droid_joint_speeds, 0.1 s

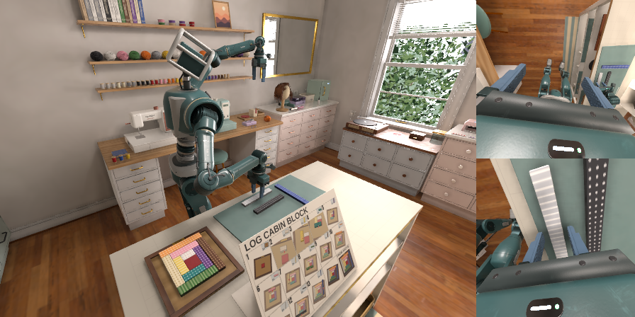R joints -29 49 12 128 -132 95 4, 257 -373 891, 0 0 -100, 28 -96 0, 46. L joints 141 6 -132 48 -33 104 -151, 513 117 1385, 0 0 -100, 0 -100 0, 110. Torso joints 497. Base. Camera -212 -1173 1555, 37 81 -45, 91 -41 0

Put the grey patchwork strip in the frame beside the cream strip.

[0.01, -0.02, -0.07, -0.07, -0.06, -0.07, -0.02, 0.58, 0.00, 0.00, 0.00, 0.00, 0.00, 0.00, 0.00, 0.00, 0.000, 0.000, 0.000, 0.00]
